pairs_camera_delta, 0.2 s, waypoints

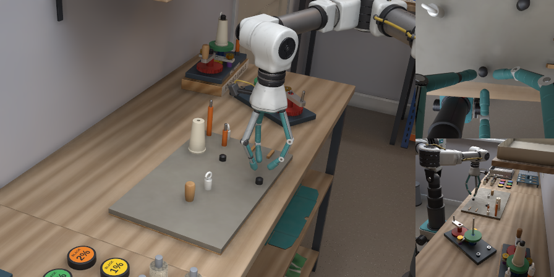R 126 57 1337, -5 88 47, 77 -26 58, 28, tips 0 -21 199, 18 11 199, -18 10 200. Base. Camera 746, 6 -88 -47

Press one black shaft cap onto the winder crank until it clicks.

position x=-2 y=+3 z=-3 rotation rx=-0.2 ry=-0.1 rz=+0.1 grip=+1 thumb thumb_x=+0 thumb_y=+0 thumb_z=+0 index index_x=+0 index_y=+0 index_z=+0 middle middle_x=-1 middle_y=+0 middle_z=-1 | base forward=+0 left=+0 turn_left=+0.0
